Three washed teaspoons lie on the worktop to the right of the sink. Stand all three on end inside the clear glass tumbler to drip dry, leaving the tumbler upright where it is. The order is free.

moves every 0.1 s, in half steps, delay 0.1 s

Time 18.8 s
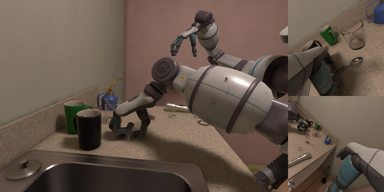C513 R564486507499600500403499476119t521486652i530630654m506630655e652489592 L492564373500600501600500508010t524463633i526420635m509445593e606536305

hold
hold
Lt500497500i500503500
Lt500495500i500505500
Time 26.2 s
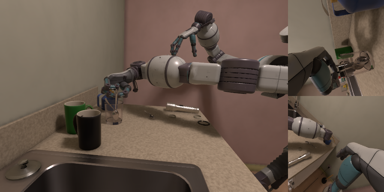C513 R564486507499600500403499476119t521486652i530630654m506630655e652489592 L476534399518537409596512524000t524454633i528434636m509445585e583510387

hold
Lt500502500i500498500
Lt500503500i500496500m500500501
Lt500506500i499492500m500500504
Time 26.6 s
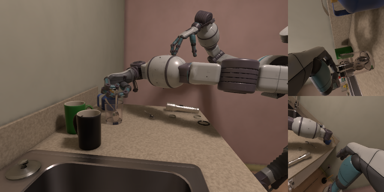C513 R564486507499600500403499476119t521486652i530630654m506630655e652489592 L476534399518537409596512524000t524455633i528433636m509445585e583510387

Lt500508500i498490500m500500506
Lt500507500i498491500m500500506
Lt500504500
Lt500501500m500500502
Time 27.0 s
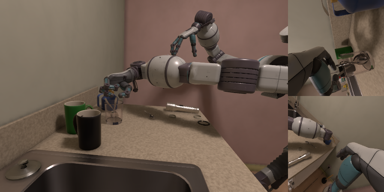C513 R564486507499600500403499476119t521486652i530630654m506630655e652489592 L476534399518537409596512524008t524463633i526423636m509445590e583510387

hold
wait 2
L503500505503500501500
L507500510508500503500
L515500517517500503500
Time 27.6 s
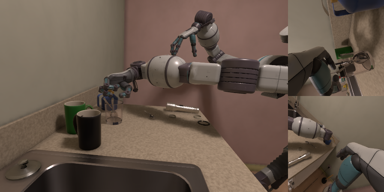C513 R564486507499600500403499476119t521486652i530630654m506630655e652489592 L476534399518537409596512524010t524464633i526420636m509445592e583510387

L522500523524500504500
L530498534531500505500
L536498542536500505500
L542502549538500504500e499486462
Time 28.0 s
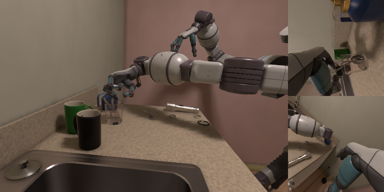C513 R564486507499600500403499476119t521486652i530630654m506630655e652489592 L480534404516551416596511525010t524464633i526420636m509445592e582509382

L546508553538498506500e500474464
L550514556537498507500e502468463
L551522558538498506500e502476463
L548532557538498506500e504478462
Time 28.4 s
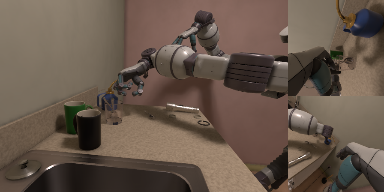C513 R564486507499600500403499476119t521486652i530630654m506630655e652489592 L489536415513572431596509527010t524464633i526420636m509445592e582505373

L547538555538496506500e503484465
L547544555538496506500e503486465
L547546555538496506500e504494462
L542546549539496507500e502512459
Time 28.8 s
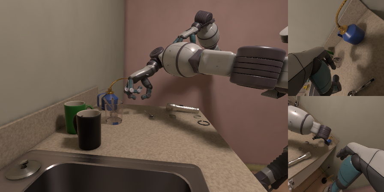C513 R564486507499600500403499476119t521486652i530630654m506630655e652489592 L498544427509587452595506530010t524464633i526420636m509445592e583501366

L535546541539498507500e501538453
L527548527538498506500e503552447
L518546518538496506500e505554446
L512538510535496507500
